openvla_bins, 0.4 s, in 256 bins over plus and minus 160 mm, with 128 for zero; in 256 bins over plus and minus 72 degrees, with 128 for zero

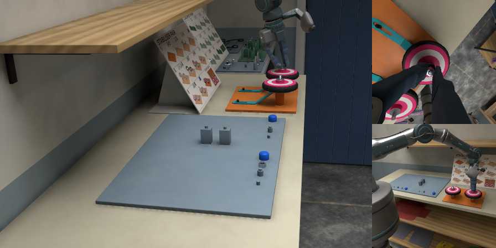R 374 -229 1791, 31 89 34, 94 -33 2, 15. Base. Camera 536, -5 -94 -34

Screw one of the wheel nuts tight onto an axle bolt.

126 129 125 133 204 155 1 128 128 128
